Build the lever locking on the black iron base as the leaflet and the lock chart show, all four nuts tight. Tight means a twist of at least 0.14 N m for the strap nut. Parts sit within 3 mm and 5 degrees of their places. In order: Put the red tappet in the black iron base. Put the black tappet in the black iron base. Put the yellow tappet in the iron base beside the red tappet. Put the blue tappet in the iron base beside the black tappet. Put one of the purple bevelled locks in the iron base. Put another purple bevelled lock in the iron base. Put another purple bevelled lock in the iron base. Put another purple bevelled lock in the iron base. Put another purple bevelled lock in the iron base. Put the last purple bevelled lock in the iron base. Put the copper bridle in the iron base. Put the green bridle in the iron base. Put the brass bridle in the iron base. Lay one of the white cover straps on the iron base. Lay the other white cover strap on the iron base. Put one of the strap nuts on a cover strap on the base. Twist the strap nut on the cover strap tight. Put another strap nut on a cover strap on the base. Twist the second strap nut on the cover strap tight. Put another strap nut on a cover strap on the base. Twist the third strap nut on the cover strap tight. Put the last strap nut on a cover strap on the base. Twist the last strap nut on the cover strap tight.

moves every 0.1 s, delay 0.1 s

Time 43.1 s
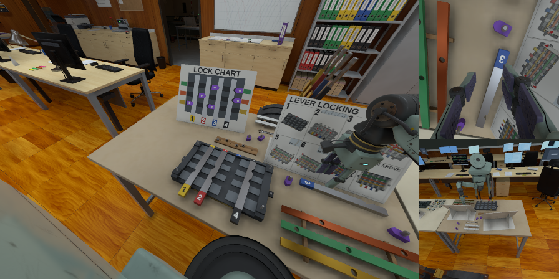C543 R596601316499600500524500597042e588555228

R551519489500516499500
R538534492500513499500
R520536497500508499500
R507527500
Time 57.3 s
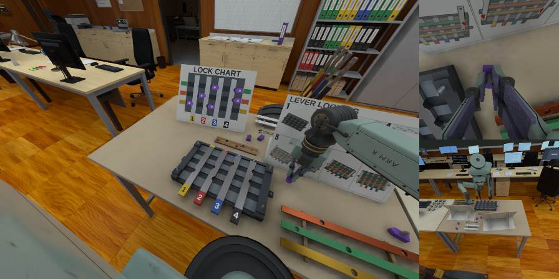C543 R575613329500600500574500432009e589551239

R468474505500546500500e496487512
R458488506500549500500e494482514
R457497506500549501500e497490518
R457508506500548501500e504507523
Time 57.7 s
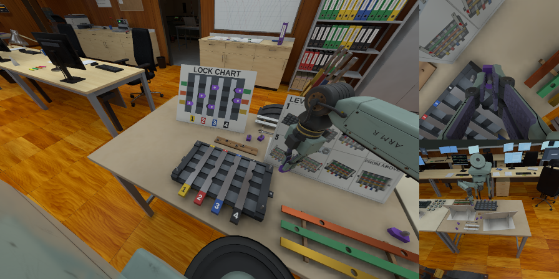C543 R564601330501600500519500402009e587545243

R459518506500545501500e508519527
R471524505500531501500e507519520
R487523502500515500500e504512510
R497515500500505500500
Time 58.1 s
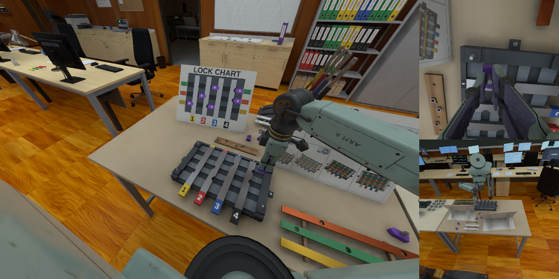C543 R547608333500600500461500408009e589550253

hold
hold
hold
R500500500501500500500
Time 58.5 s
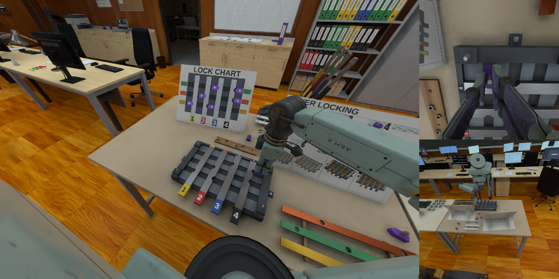C543 R547611333500600500457500410009e590551254

R499502500502500499500
R498504500504500498500
R499504499505500498500
R499504498506500498500
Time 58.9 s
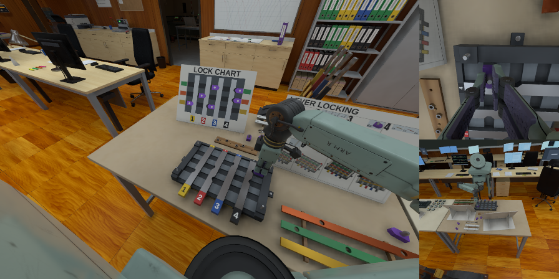C543 R546613333502600504457505410009e590551253

R500504498506500497500
R500504499505500497500
R500504500
R499504499
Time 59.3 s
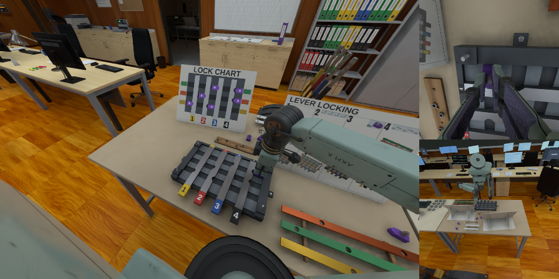C543 R546614332506599512457513411009e590552249

R499502499
R500500499498500501500
R501500501493500504500
R501501502491500505500
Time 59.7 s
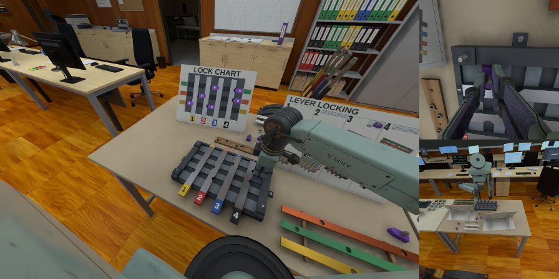C543 R546615332505599510457511410009e590552249

R501503502493500503500
R501503501496500501500
R502502500
R501502500
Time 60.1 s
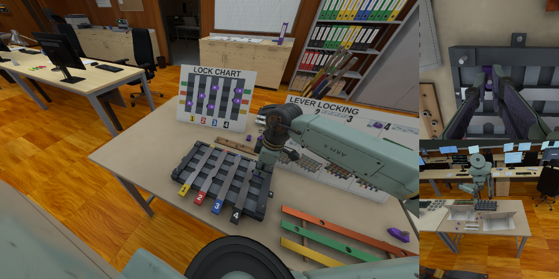C543 R547616333500600500457500410009e590553254

hold
hold
R500500500500500500511
hold
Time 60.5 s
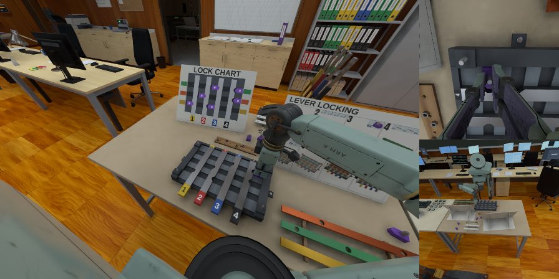C543 R547617333500600500457500410009e590553254

hold
hold
hold
hold
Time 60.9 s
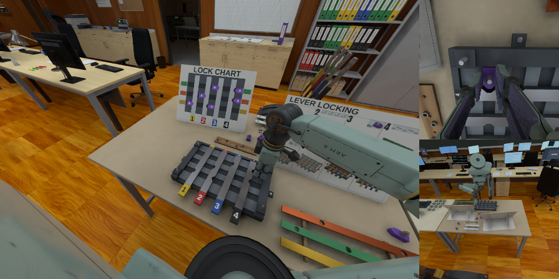C543 R547617333500600500457500410020e590553254

R500494500
R500484500
R506472497500494500508
R517463491500482500500e500499484
R531465484500471500500
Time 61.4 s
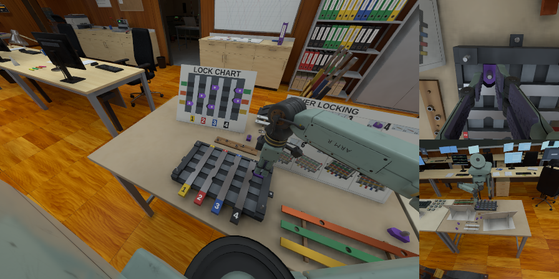C543 R547611332501600500459501409021e590551252

R543480477500464500500
R549494474499461500500e502517461
R549500474499460500500e498510462
R548501475499460500500e493499463
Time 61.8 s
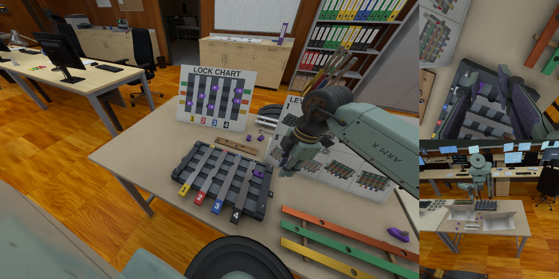C543 R563601324500600501506501400028e591556239

R545501475500460500500e493502468
R543500477500460499500e492499472
R543500477500459499500e493501476
R542500477500459499500e492497479
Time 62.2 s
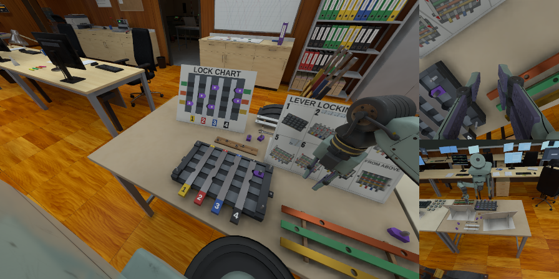C543 R583601314499600501560501420028e588557225

R541501478500460499500e494502482
R541500478500460499500e494500485
R543501477500459499500e495500488
R544500477500459499500e497504490
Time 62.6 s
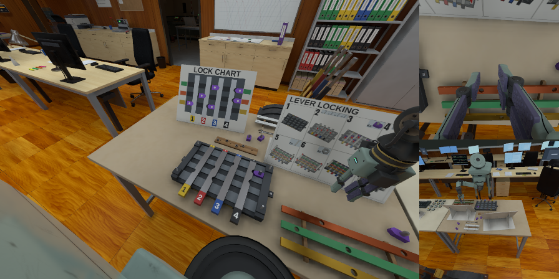C543 R600601304500600501594501467028e585558217

R544500477500459499500e496499492
R547500475500459499500e496498493
R548500474500460499500
R550504473500461499500
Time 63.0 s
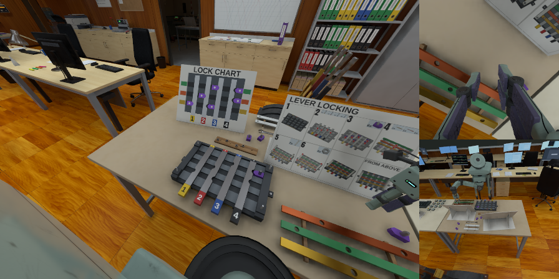C543 R619601294500600501597500524028e584558213

R548513475499464499500e502501503
R541520479499471499500e501501502
R523522488500483499500e502507500
R508521496500492499500
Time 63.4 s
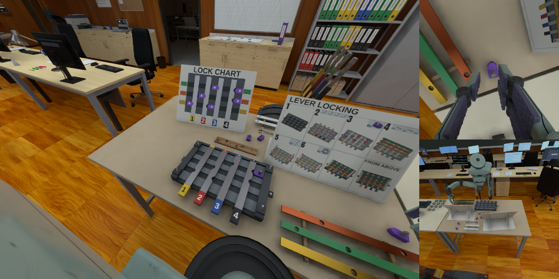C543 R639606284499600500573500569028e585560213

R502511500
R500504501
hold
hold
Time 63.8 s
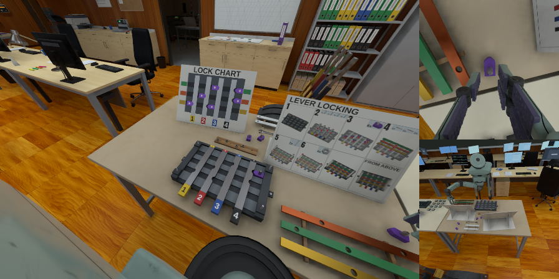C543 R641611283500600500568500574028e585563213

R501512500500498500500
R502523500500496500500
R502526499
R501519500
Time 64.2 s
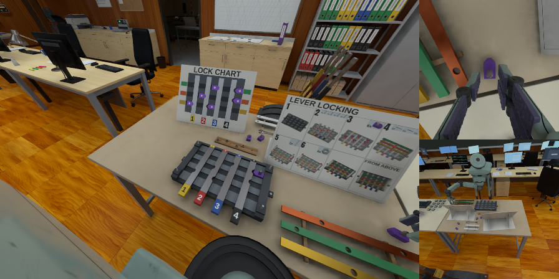C543 R642616283500600500566500575028e585565212

R500510500
hold
hold
R500500500500499500472
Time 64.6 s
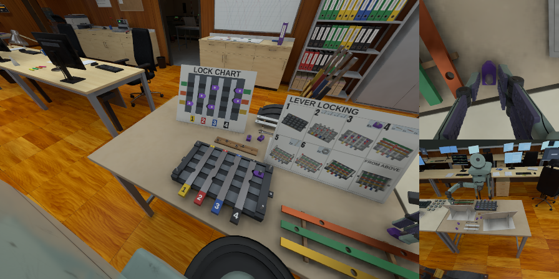C543 R642621282500600500565500576028e586568212

hold
R500500500500500500500
hold
hold
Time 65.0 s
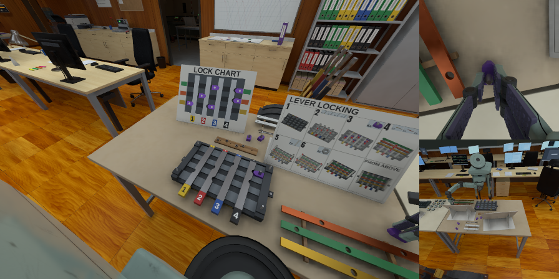C543 R642621282500600500565500576010e586568212

hold
hold
hold
hold
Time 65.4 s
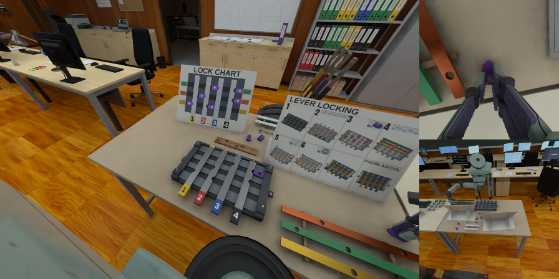C543 R642621282500600500565500576009e586568212

hold
hold
hold
R500490500
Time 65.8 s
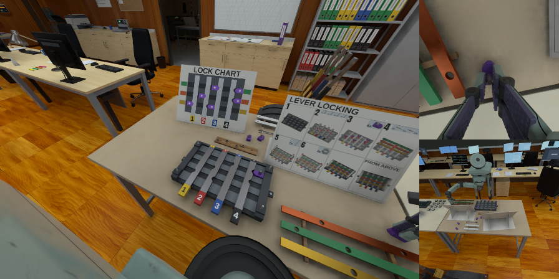C543 R642621282500600500565500576009e586568212

R499478500
R496462501500499500500
R489454504
R472460511500498500500
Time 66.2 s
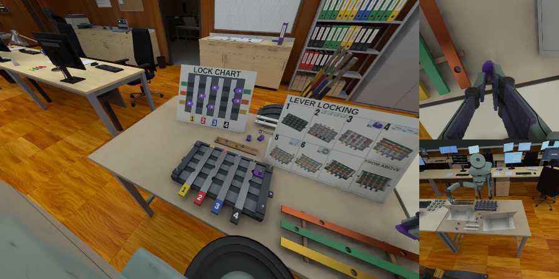C543 R641610283500600500564500577009e585564212

R454477518500497500500
R444490522500497501500
R441497523500497501500
R439500523500497501500
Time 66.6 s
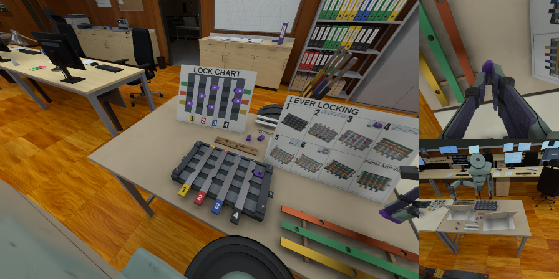C543 R621601290501600500561499579009e582557211

R440501523500497501500
R441500523500496501500
R440500523500496501500
R439500524500496501500
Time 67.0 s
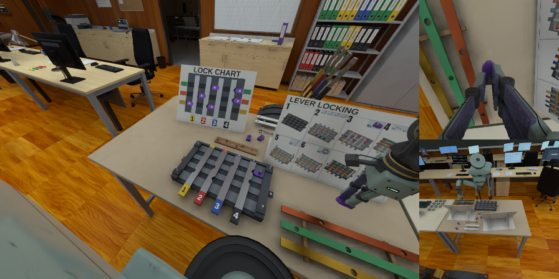C543 R596601300501600500557499582009e582554211

R441500523500497501500
R439500524501497502500
R439500524500496502500e505485529
R439500524500496501500e508490536
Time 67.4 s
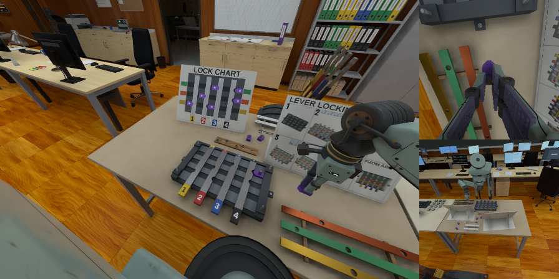C543 R571601310501600500553500585009e584550219

R441502523500497500500e512501543
R445510522501498501500e511504544
R451518520501498501500e510509545
R470523512e511520532
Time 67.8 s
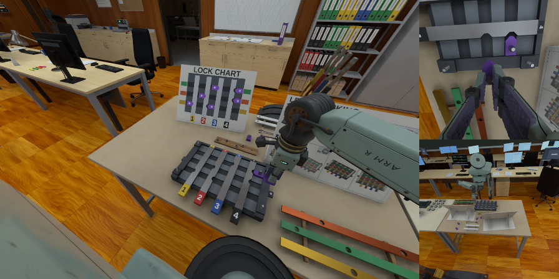C543 R547604319501600500549500587009e587547237

R486524505e509522517
R496515501
R499505500
hold
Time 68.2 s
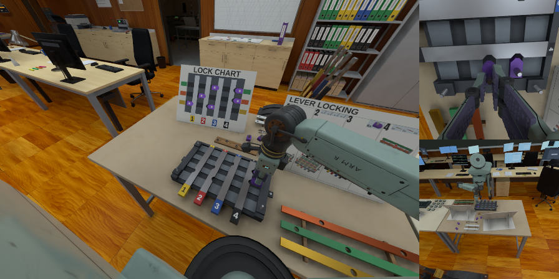C543 R541612321500600500548500587009e591554246

hold
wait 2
R500501501498500501500
R500504502497500502500
R500505502495500502500
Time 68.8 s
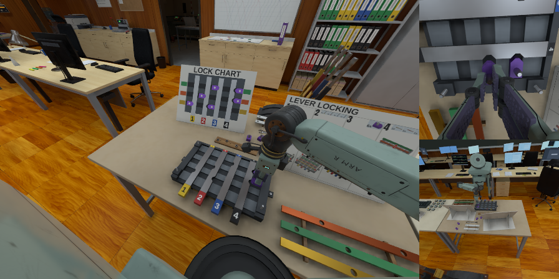C543 R541612321500600499549501587009e591554246

R500505502494500503500
R500504502494500503500
R500504501495500503500
R500503501497500501500
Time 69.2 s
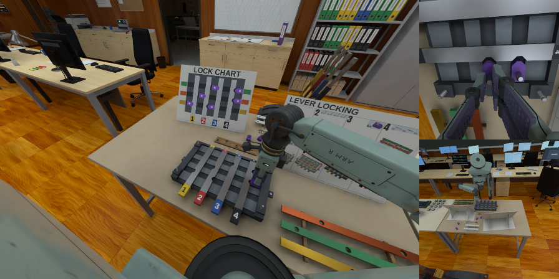C543 R541614322496600491548510587009e591555251

R500504500
R501502501
R501501501501500500500
R500500500505500498500
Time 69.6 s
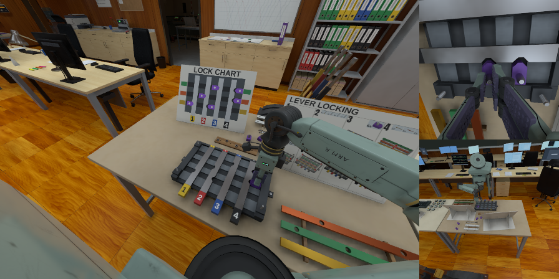C543 R541616323495599489548512587009e591556252

R499501498509500496500
R500502498509500496500
R500503498505500497500
R501503499502500499500
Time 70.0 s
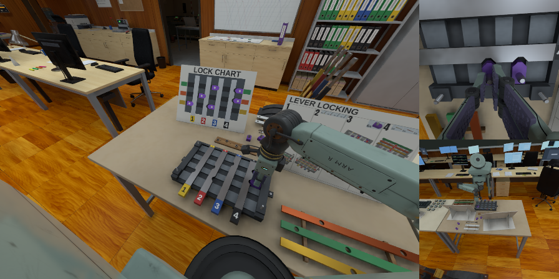C543 R541616322499600498548502588009e591556248

hold
R500501500
hold
R500500500
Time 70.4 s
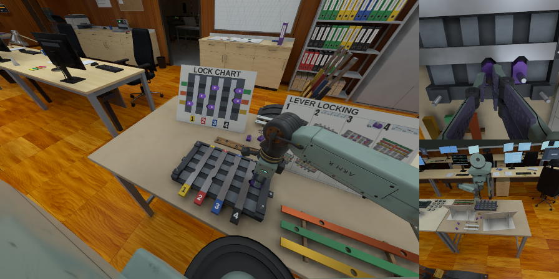C543 R541617322500600500548500588009e592556246

hold
R500500500500500500511
R500500500
R500499500
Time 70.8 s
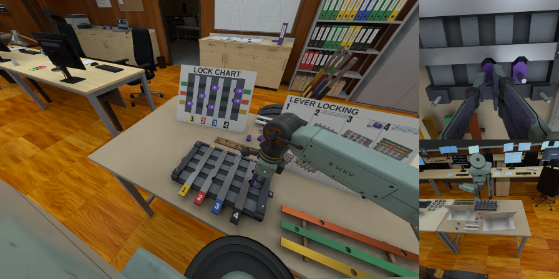C543 R541617322500600500548500588011e592556246

hold
R500498500
R500490500
R499480498500500500508
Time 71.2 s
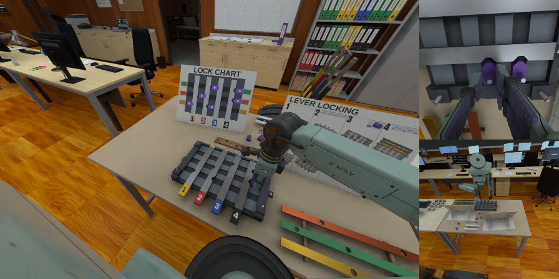C543 R541616322500600500548500588020e591556246

R495468490
R490461479
R482472464
R478489457500501500500
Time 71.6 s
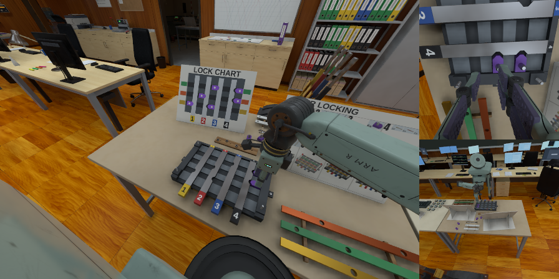C543 R538603316500600501548499588028e590551242

R485499479499505500500
R497501513499510500500
R508502541499514501500e500491534
R515502554500517501500e504503545
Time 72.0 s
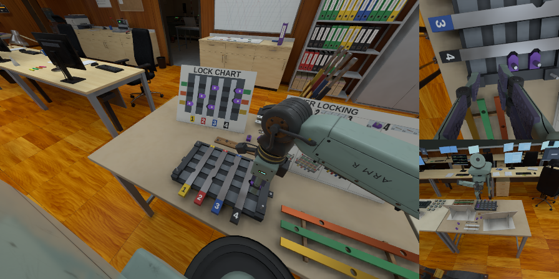C543 R534602312501600500557499582028e588548238

R518502559500520500500e502503548
R518502560500523500500e500505548
R518502561501524499500e498509548
R519502562501525499500e495507547
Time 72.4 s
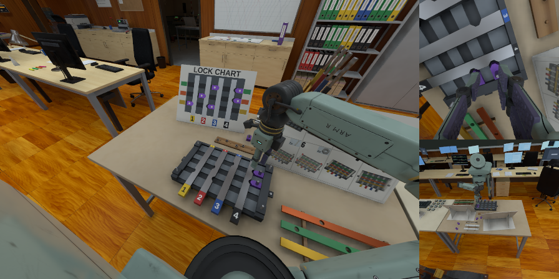C543 R541602337499600499579501562028e589548258

R519502561501524499500e490499544
R518502560501524499500
R519502562501524499500
R519502561501522499500
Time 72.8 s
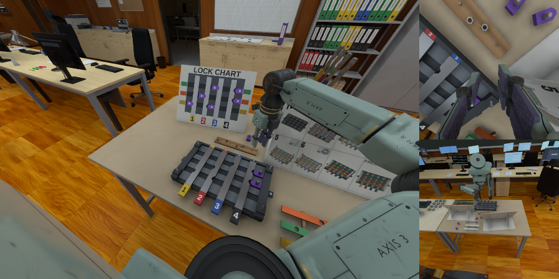C543 R549603362500600499595501531028e585549277

R519502560502520499500
R517502556502517499500
R514502544501512499500
R509501531501508499500
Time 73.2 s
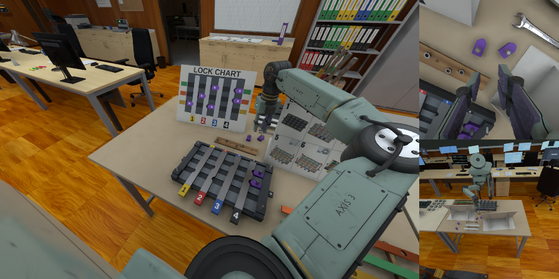C543 R556603386499600499600501504028e576551296

R505501516
R502500505
hold
R500500500501500500500
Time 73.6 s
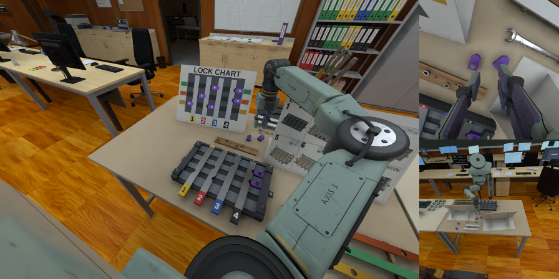C543 R558604392500600499600500499028e572552303

hold
B500502499
B499506496
B498512493
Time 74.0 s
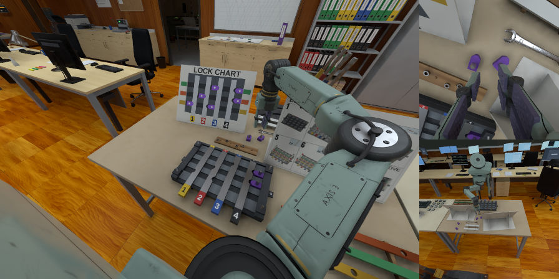C543 R558604392500600500600500499028e572552303

B497517489
B497521487
B497525484
B496529482
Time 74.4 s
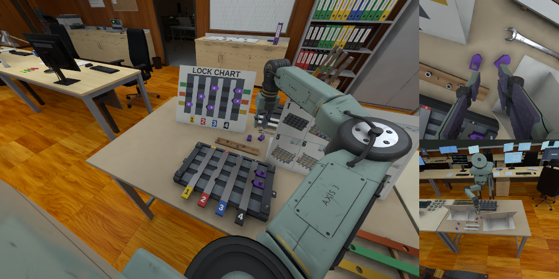C543 R558604392500600500600500499028e573552303

B496532479
B495535477
B495538475
B495541474
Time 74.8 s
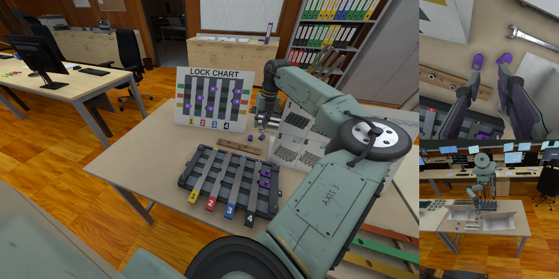C543 R558604392500600500600500499028e573552303

B495543473
B494544472
B494545471
B494545471
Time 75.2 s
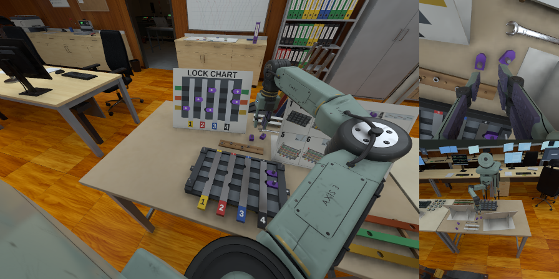C543 R558604392500600500600500499028e573552303

B495545471
B495544472
B495542473
B494542473
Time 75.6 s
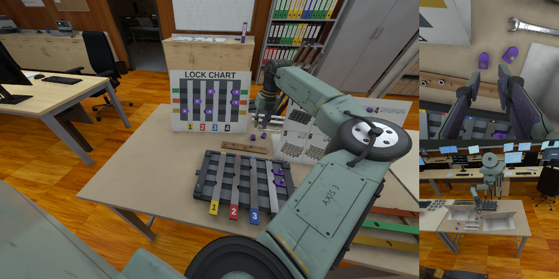C543 R558604392500600500600500499028e573552303

B494540474
B495536477
B496533479
B496529481
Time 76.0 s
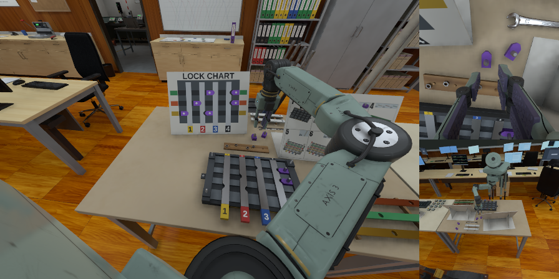C543 R558604392500600500600500499028e573552303

B496526483
B497522486
B498517489
B498513492
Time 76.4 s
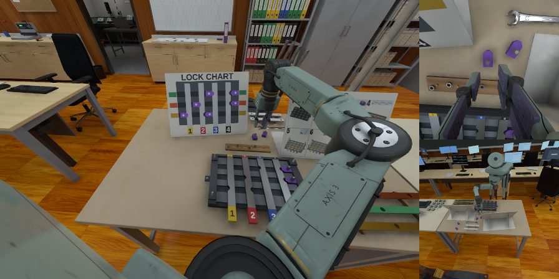C543 R558604392500600500600500499028e573552303

B499508495
hold
hold
hold
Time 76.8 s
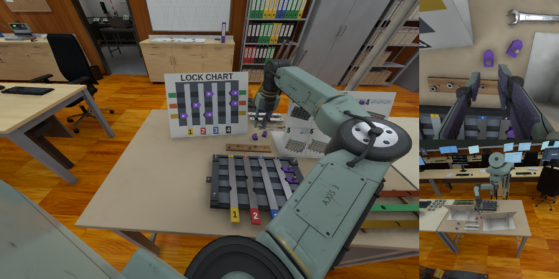C543 R558604392500600500600500499028e572552303

hold
hold
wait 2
R499511502500499500500
R499524504
